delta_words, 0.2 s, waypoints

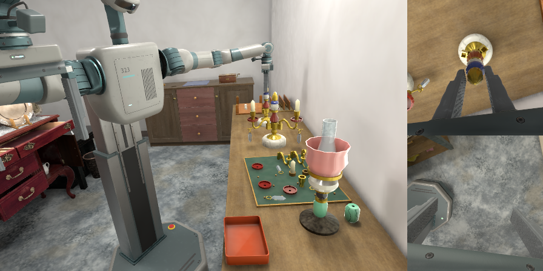R -297 152 392, 0 100 0, -61 0 -79, 128. L 386 347 1604, 0 100 0, 34 0 94, 33. Base. Camera 594, -3 37 93, 100 9 0

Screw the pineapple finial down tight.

R right 0 tipaway 0 L up 1 near 1 ccw 7 B500500500
